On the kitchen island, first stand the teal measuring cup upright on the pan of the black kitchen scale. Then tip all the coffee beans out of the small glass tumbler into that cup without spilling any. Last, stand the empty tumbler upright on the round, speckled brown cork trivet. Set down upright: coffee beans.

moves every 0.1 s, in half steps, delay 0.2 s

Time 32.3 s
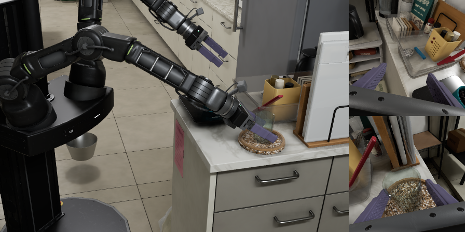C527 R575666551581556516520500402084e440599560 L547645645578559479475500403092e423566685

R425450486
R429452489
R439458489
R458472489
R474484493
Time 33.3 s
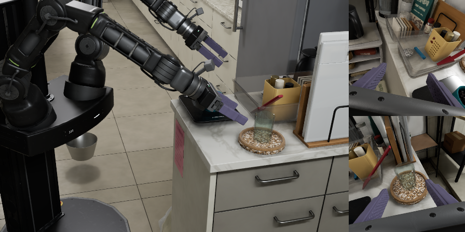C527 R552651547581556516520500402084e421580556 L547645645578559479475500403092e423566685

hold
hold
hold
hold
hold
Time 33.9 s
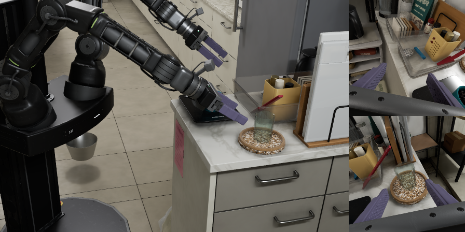C527 R552650546581556516520500402084e421580556 L547645645578559479475500403092e423566685

done
